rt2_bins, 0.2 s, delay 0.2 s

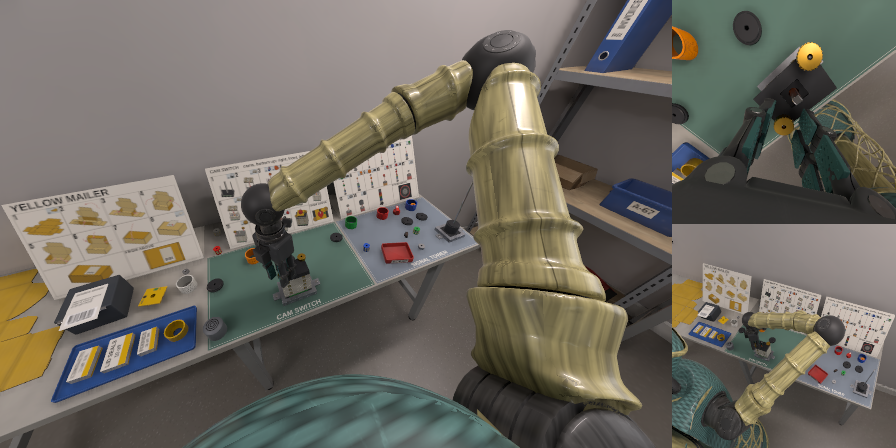R 526 -24 131, 0 0 -100, -82 -57 0, 34. Base. Camera 129 -30 637, 70 -27 -66, -36 -93 0

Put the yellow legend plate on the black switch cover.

0 128 128 128 128 128 128 186 128 128 128
